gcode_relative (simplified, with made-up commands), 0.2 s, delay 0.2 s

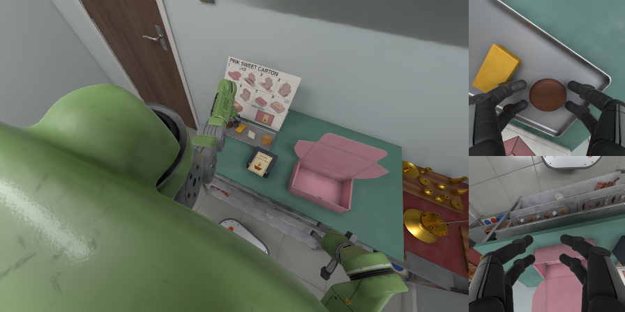R 304 -191 947, 37 0 -93, 0 100 0, 43, tips 19 -29 147, 18 30 147, -18 29 147, -18 -29 147. L 558 478 812, 0 0 -100, -68 74 0, 62, tips 19 39 140, 18 -39 140, -18 -39 140, -18 39 140. Base. Camera 83 43 1553, 38 31 -87, 64 -77 0

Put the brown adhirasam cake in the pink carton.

T1 G91 G1 X0.0 Y0.0 Z0.0 A0.0 B0.0 C0.0 S42.4
T2 G91 G1 X0.3 Y-0.3 Z1.0 A0.0 B0.0 C0.0 S56.4
T2 M100 (thumb) 0.0 -2.4 -1.4
T2 M100 (index) 0.0 2.8 -0.3
T2 M100 (middle) 0.0 2.9 -0.7
T2 M100 (ring) 0.0 -3.3 -0.1
